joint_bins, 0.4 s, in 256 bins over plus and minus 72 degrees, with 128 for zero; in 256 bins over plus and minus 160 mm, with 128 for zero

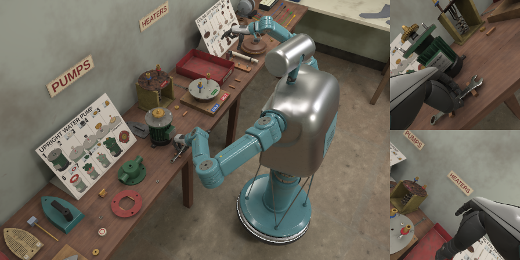R joints 76 60 -29 127 58 -83 41, 541 -257 339, 40 10 -91, 89 17 41, 62, tips 15 -8 124, 16 96 125, 6 43 75. L joints 76 72 -89 124 29 -56 72, 495 301 21, 6 0 -100, -100 0 -6, 10, tips 14 -34 125, 24 -58 126, 5 -58 126. Torso joints 211. Base. Camera -139 1165 1347, 36 -57 -74, -84 -54 0

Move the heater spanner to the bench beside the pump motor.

145 96 112 128 116 99 158 96 128 138 118 129 119 114 128 128 128 128 128 128 128 128 128 128 42 128 133 128 128 124 128 128 124 128 128 128 128 128
